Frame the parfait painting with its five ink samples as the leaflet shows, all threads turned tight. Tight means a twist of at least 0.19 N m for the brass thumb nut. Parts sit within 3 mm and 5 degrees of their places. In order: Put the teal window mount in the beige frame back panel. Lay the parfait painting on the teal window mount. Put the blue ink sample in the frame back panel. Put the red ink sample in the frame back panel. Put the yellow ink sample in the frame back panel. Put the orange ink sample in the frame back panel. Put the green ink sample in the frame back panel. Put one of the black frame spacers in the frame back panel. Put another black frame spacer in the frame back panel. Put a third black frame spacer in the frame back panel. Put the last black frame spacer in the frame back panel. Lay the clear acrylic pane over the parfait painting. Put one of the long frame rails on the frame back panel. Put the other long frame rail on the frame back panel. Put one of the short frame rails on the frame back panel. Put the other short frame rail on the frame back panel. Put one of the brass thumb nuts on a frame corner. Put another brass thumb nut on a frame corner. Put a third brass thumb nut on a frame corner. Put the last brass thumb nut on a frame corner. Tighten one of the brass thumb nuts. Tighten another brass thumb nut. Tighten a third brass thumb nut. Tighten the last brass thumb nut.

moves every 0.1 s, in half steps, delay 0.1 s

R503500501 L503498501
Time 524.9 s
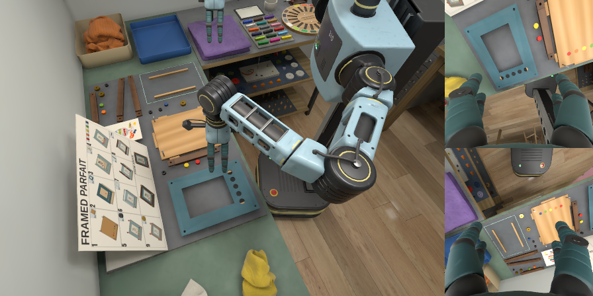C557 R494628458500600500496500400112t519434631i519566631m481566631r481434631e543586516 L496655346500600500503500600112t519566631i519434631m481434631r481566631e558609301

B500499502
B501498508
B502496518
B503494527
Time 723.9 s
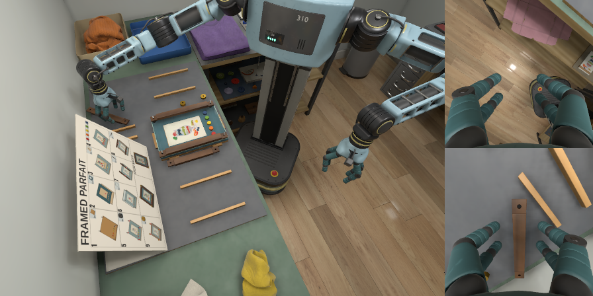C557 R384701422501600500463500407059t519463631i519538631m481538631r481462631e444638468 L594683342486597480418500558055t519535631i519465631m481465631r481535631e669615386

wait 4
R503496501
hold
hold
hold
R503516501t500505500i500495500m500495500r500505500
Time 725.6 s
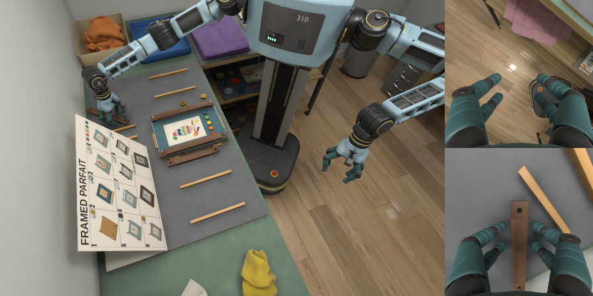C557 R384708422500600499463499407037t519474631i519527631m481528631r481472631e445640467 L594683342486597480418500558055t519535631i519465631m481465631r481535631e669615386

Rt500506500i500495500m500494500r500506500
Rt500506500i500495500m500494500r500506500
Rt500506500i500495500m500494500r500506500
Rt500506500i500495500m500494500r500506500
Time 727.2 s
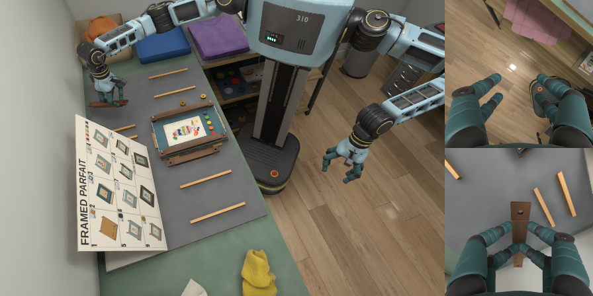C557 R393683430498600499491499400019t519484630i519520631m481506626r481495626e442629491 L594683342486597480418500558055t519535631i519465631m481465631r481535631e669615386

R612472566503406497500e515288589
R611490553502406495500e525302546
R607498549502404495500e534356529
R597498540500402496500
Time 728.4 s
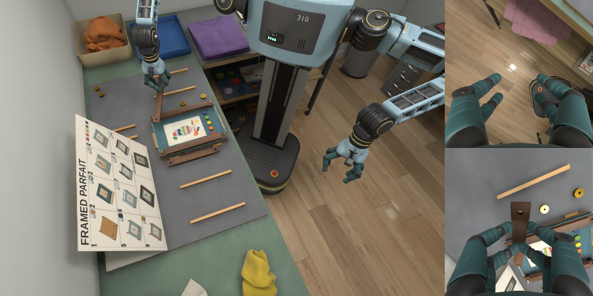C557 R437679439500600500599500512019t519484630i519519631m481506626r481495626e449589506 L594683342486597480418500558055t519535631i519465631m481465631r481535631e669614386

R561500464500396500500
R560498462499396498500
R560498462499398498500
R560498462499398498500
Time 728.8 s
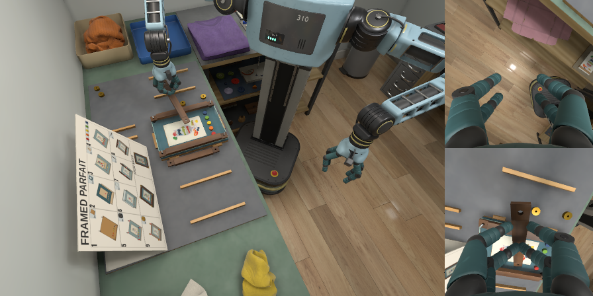C557 R448679432500600501574499568019t519484630i519519631m481506626r481495626e445597503 L594683342486597480418500558055t519535631i519465631m481465631r481535631e669614386

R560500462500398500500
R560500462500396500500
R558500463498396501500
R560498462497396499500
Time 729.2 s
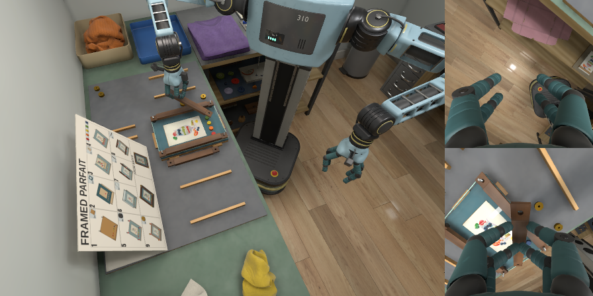C557 R457679427500600501529499596019t519484630i519519631m481506626r481495626e443609501 L594683342486597480418500558055t519535631i519465631m481465631r481535631e669614386

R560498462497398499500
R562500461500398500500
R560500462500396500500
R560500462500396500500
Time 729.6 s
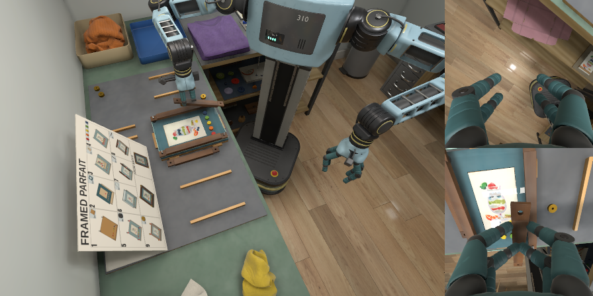C557 R468679419500600501461499592019t519484630i519519631m481506626r481495626e443633491 L594683342486597480418500558055t519535631i519465631m481465631r481535631e669614386

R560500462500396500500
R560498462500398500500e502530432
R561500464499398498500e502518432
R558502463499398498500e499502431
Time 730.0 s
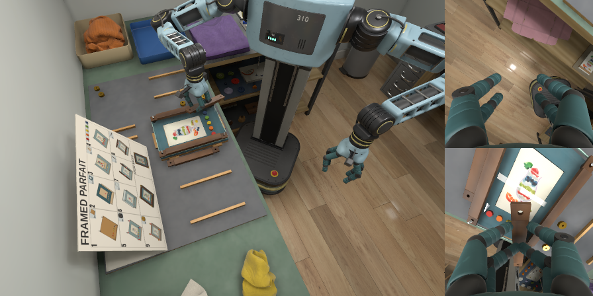C557 R478679412499600501415499553019t519484630i519519631m481506626r481495626e445640479 L594683342486597480418500558055t519535631i519465631m481465631r481535631e669615386

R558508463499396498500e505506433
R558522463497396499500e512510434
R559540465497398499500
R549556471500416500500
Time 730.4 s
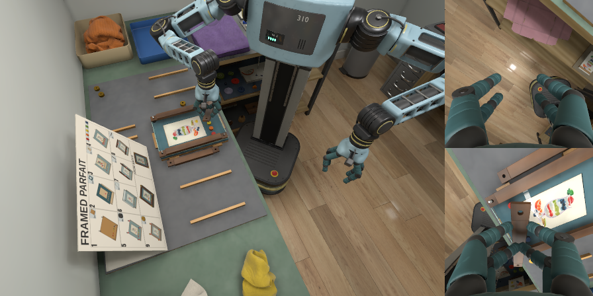C557 R487682407499600500400499502019t519484630i519519631m481506626r481495626e445641470 L594683342486597480418500558055t519535631i519465631m481465631r481535631e669615386

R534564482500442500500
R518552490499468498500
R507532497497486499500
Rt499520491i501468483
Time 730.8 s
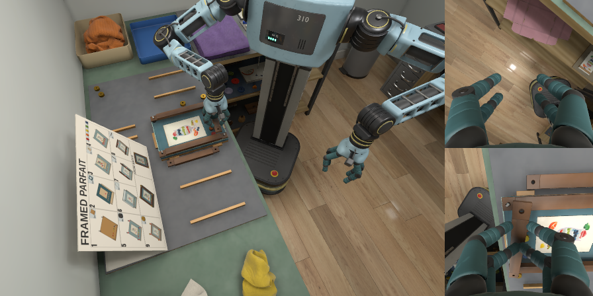C557 R493692403500600501405500468019t519484630i519520631m481505626r481495626e449645464 L594683342486597480418500558055t519535631i519465631m481465631r481535631e669615386

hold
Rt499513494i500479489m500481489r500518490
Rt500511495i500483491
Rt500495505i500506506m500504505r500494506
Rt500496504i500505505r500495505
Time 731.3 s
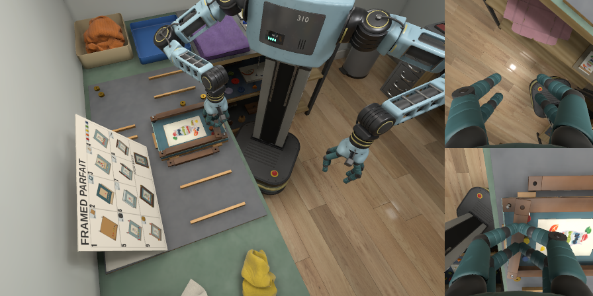C557 R493693403500600500405499468000t519494628i519505627m481506627r481495627e449645465 L594683342486597480418500558055t519535631i519465631m481465631r481535631e669615386

Rt500498503i500504504m500503503r500496504
Rt500502501i500499502m500498501r500501501
Rt500497501i500505501m500504501r500496501
R499500503500504500500t500482500i500517500m500518500r500483500
R499500503500510500500t500479500i500520500m500521500r500480500
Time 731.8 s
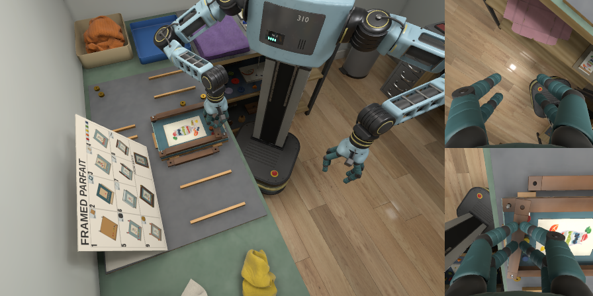C557 R493693403500600500405499468003t519490631i519510631m481509631r481490631e449645465 L594683342486597480418500558055t519535631i519465631m481465631r481535631e669615386

R499500503500514500500
R500500500500516500500r500491500
R500500500502516499500
R498502501502514499500
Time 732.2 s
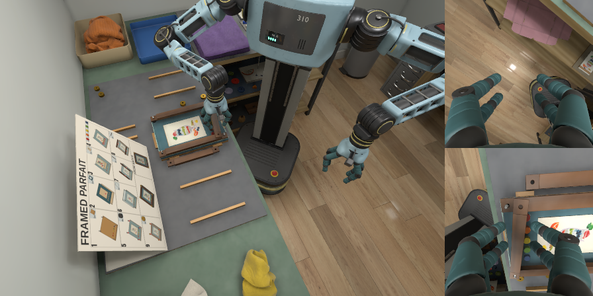C557 R493693403500600500403500475040t519471631i519528631m481528631r481472631e449646465 L594683342486597480418500558055t519535631i519465631m481465631r481535631e669615386

R499500503500510500500
R499500503500506500500
hold
R501500502
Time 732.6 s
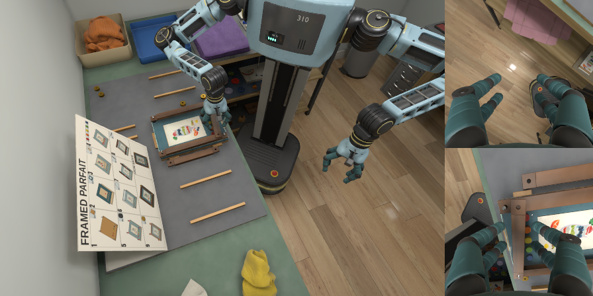C557 R493693403500600501402500481041t519471631i519529631m481529631r481471631e449646465 L594683342486597480418500558055t519535631i519465631m481465631r481535631e669615386

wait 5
R499500503
hold
hold
R499514503
R499526503
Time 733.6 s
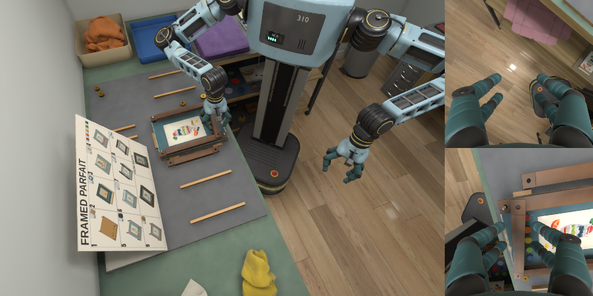C557 R493693403500600501402500481041t519471631i519529631m481529631r481471631e449646465 L594683342486597480418500558055t519535631i519465631m481465631r481535631e669615386

R499532503
R502528504
R501520502
R501512502
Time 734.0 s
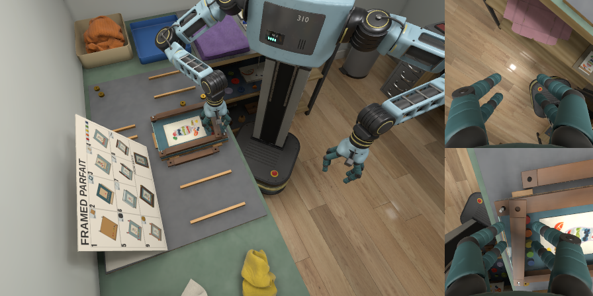C557 R493698403500600501402500481041t519471631i519529631m481529631r481471631e450648466 L594683342486597480418500558055t519535631i519465631m481465631r481535631e669615386

hold
hold
hold
Rt500505500i500495500m500495500r500505500
hold
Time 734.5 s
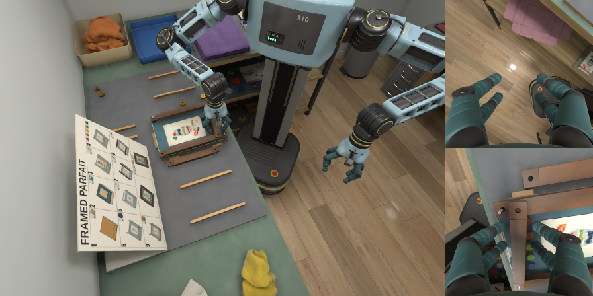C557 R493699403500600501402500481041t519471631i519529631m481529631r481471631e450648466 L594683342486597480418500558055t519535631i519465631m481465631r481535631e669615386

Ri500495500r500505500
Rt500505500i500495500m500495500r500505500
Rt500505500i500495500m500495500r500505500
Ri500495500r500505500
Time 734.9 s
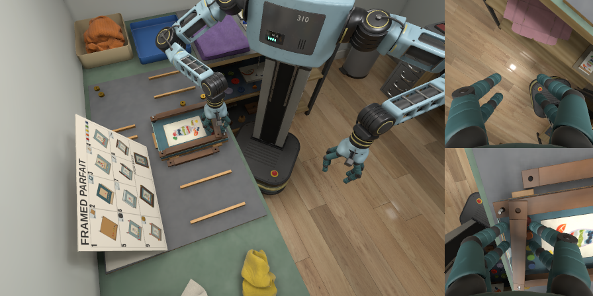C557 R493699403500600501402500481031t519476631i519524631m481524631r481476631e450648466 L594683342486597480418500558055t519535631i519465631m481465631r481535631e669615386

Rt500505500i500495500m500495500r500505500
Rt500505500i500495500m500496500r500505500
Rt500501500i500499500m500499500r500501500
Rt500507497i500487495m500488496r500513495
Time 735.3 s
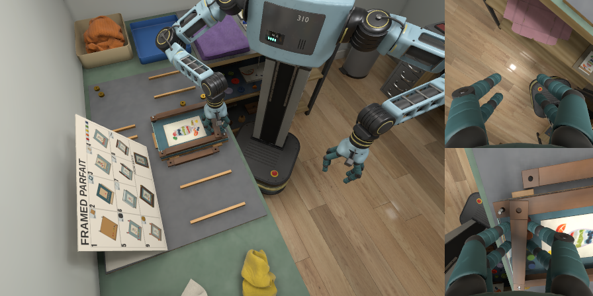C557 R493699403500600501402500481023t519481631i519520632m481520631r481481632e450648466 L594683342486597480418500558055t519535631i519465631m481465631r481535631e669615386

Rt500515494i500475489m500476490r500524489
Rt500521490i500467482m500468483r500532483
Rt500519491i500468483m500469484
Rr500530484
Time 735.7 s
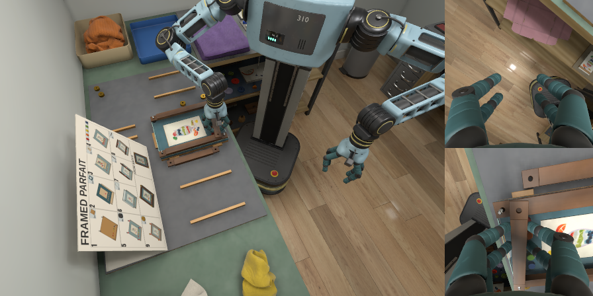C557 R493699403500600501402500481019t519483630i519518631m481518631r481482631e450648466 L594683342486597480418500558055t519535631i519465631m481465631r481535631e669615386

Ri500469484
hold
hold
R499484503
R499470503497498499500
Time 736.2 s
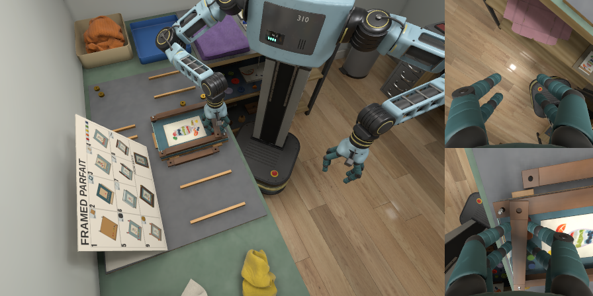C557 R493699403500600501402500481019t519483630i519518631m481518631r481483631e450648466 L594683342486597480418500558055t519535631i519465631m481465631r481535631e669615386

R499466503497490499500
R501472502500484500500
R500480500500478500500
R500484500502480499500
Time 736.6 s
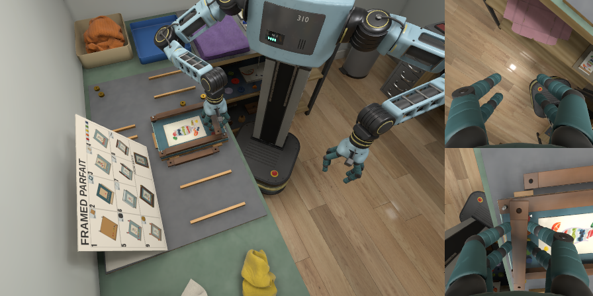C557 R493694403500600500404500474019t519483630i519518631m481518631r481483631e449646465 L594683342486597480418500558055t519535631i519465631m481465631r481535631e669615386

R500490500500484500500
hold
hold
hold
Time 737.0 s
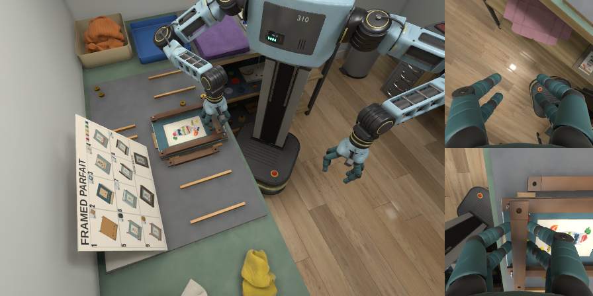C557 R493693403500600500406500467019t519483630i519518631m481518631r481483631e448645465 L594683342486597480418500558055t519535631i519465631m481465631r481535631e669615386

hold
R499500503
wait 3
R513506505502500499500
R524512510504500500500
R529518512
R524518510
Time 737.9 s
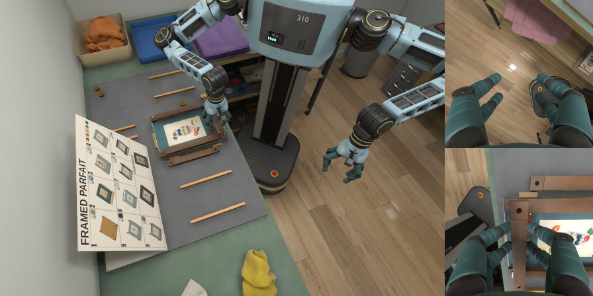C557 R495694404500600502406501467019t519483630i519518631m481518631r481483631e449647463 L594683342486597480418500558055t519535631i519465631m481465631r481535631e669615386

R516514506
R509510505
R502510504
R499514503
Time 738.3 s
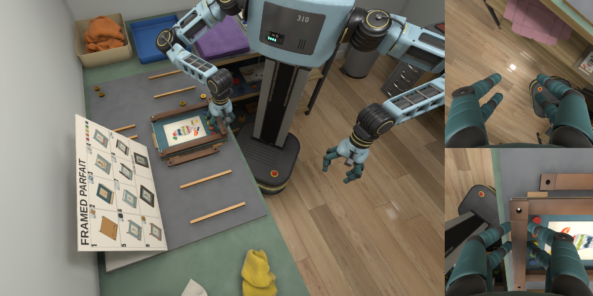C557 R497696404500600502406501467019t519483630i519518631m481518631r481483631e450648463 L594683342486597480418500558055t519535631i519465631m481465631r481535631e669615386

hold
hold
hold
R501500502
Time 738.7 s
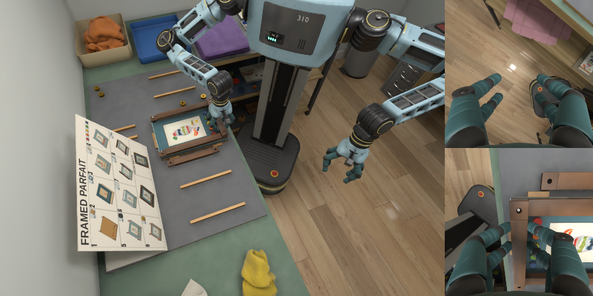C557 R497698404500600502406501467019t519483630i519518631m481518631r481483631e450648464 L594683342486597480418500558055t519535631i519465631m481465631r481535631e669615386

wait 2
R502500504
R503502503
R504506505t500518493i500469483m500469483r500529485
R502510504
R501512502
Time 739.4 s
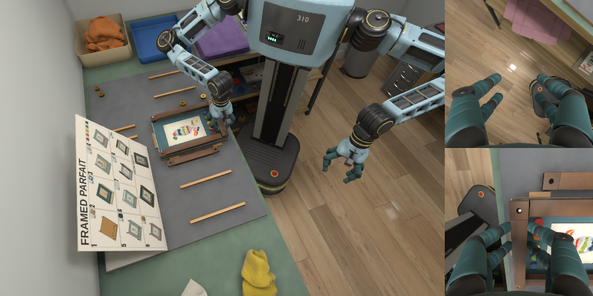C557 R498699405500600502406501467019t519483630i519518631m481518631r481483630e451648464 L594683342486597480418500558055t519535631i519465631m481465631r481535631e669615386

R503512501
R503508501
R501504502
hold
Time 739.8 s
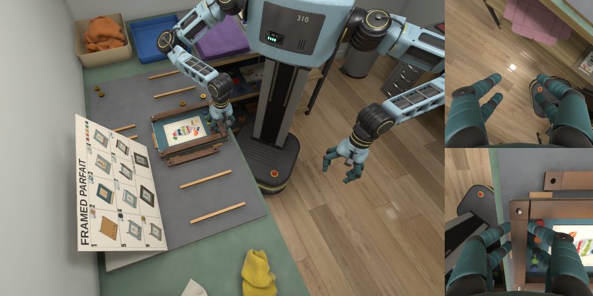C557 R498701404500600502406501467019t519483630i519518631m481518631r481482631e451649464 L594683342486597480418500558055t519535631i519465631m481465631r481535631e669615386

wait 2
Rt500509497i500483493m500483493r500516494
Rt500499500i500499500m500499500r500499500
Rt500498500i500502500m500502500r500498500
Rt500496500i500504500m500504500r500496500
Rt500493500i500507500m500507500r500493500
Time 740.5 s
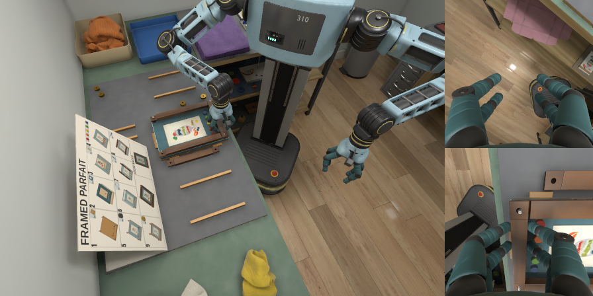C557 R498701404500600502406501467024t519480630i519521631m481521631r481480631e451649464 L594683342486597480418500558055t519535631i519465631m481465631r481535631e669615386

Rt500493501i500507500m500507500r500493500
R499500503i500505500m500505500
Ri500502500m500502500
hold
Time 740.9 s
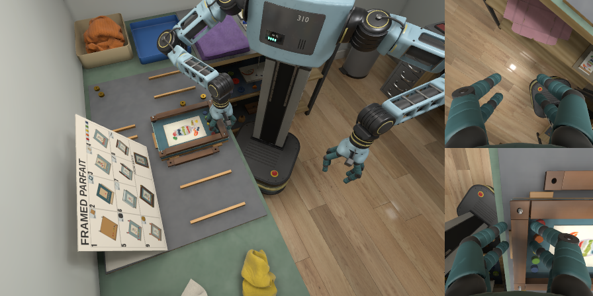C557 R498701405500600502406501467037t519473631i519527631m481527631r481473631e451649464 L594683342486597480418500558055t519535631i519465631m481465631r481535631e669615386

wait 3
R501484502t500488500i500513500m500512500r500488500
R500470500500504500500t500484500i500521499m500516500r500484500
R498458490495516498500i500517500
R494458476490532496500i500508500
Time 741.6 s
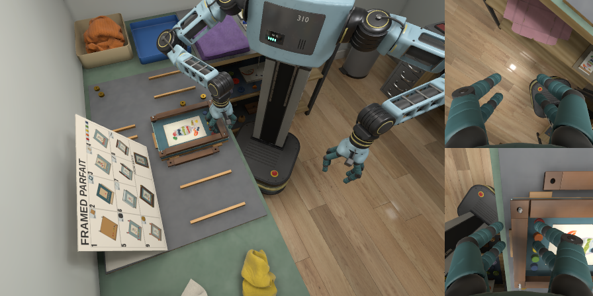C557 R498698404500600502405501468061t519462631i519539631m481537631r481463631e450648463 L594683342486597480418500558055t519535631i519465631m481465631r481535631e669615386

R489464459481554495500t500497500
R486470445472572494500i500499500
R484478435466584497500
R485484433464590502500e518526492
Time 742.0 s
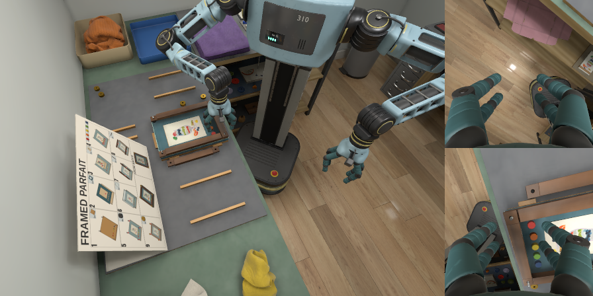C557 R496692397502599490400502500070t519457631i519544631m481543631r481457631e451648463 L594683342486597480418500558055t519535631i519465631m481465631r481535631e669615386

R488490434462592507500
R492494434464592513500
R495496435464590517500e532514441
R497500436468590522500e527490415
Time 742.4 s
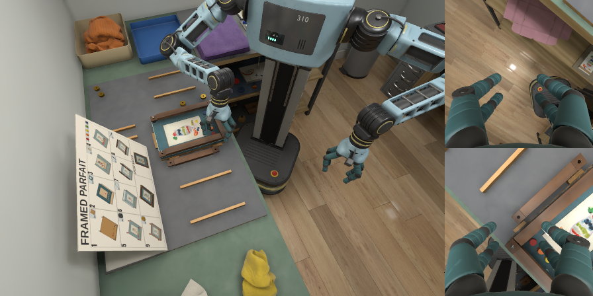C557 R494690384487595472414503551070t519457631i519543631m481543631r481457631e456653458 L594683342486597480418500558055t519535631i519465631m481465631r481535631e669615386

R499506435470590528500e530472394
R501514439475588528500e540464384
R501524450480572526500e547468398
R500530463487554521500e544478423
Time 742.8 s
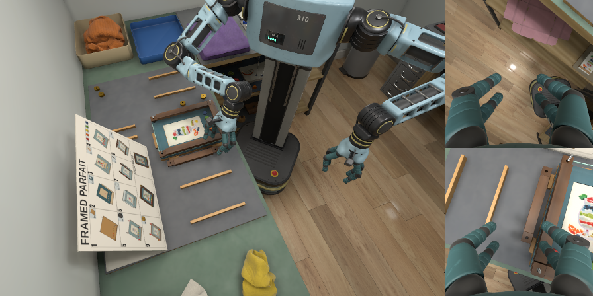C557 R493692373458586472451505587070t519457631i519543631m481543631r481457631e462648440 L594683342486597480418500558055t519535631i519465631m481465631r481535631e669615386

R500524480492530512500e530490457
hold
hold
hold
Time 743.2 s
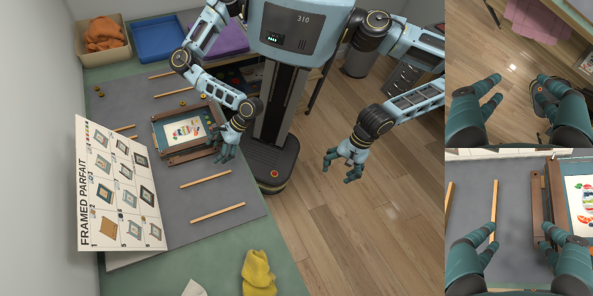C557 R493696369447582477467506594070t519457631i519543631m481543631r481457631e466647435 L594683342486597480418500558055t519535631i519465631m481465631r481535631e669615386

hold
hold
hold
R499514503e498494496
R500526504e499488492
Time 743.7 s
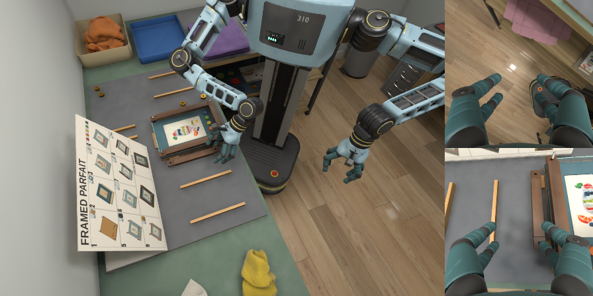C557 R493696369448582476467506594070t519457631i519543631m481543631r481457631e466647435 L594683342486597480418500558055t519535631i519465631m481465631r481535631e669615386

R500532504e498486490
R502526504e501488491
R501520502e500490494
R499512503502500499500e500490494
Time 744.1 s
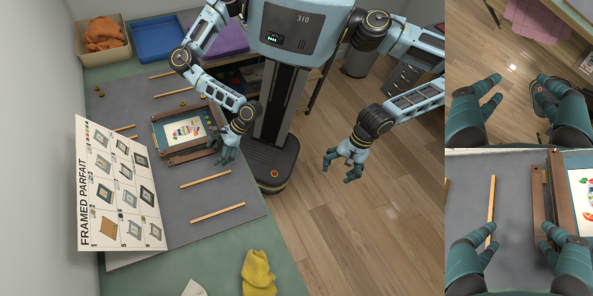C557 R493701370447582476467506594070t519457631i519543631m481543631r481457631e466645433 L594683342486597480418500558055t519535631i519465631m481465631r481535631e669614386

R499508503e499488492
Re498486490
R502500499
R506500498e504486488
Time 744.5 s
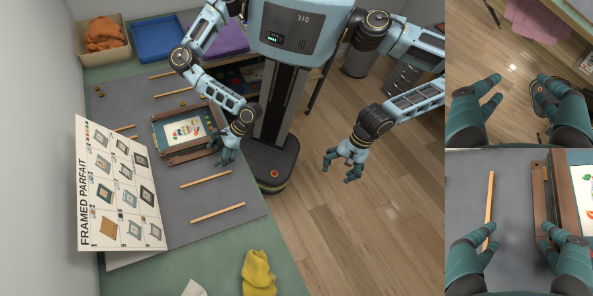C557 R493702370447582477467505594070t519457631i519543631m481543631r481457631e466643432 L594683342486597480418500558055t519535631i519465631m481465631r481535631e669615386

R511498491e510486483
R518498486e514482477
R525500481e522480469
R526500478e525476466
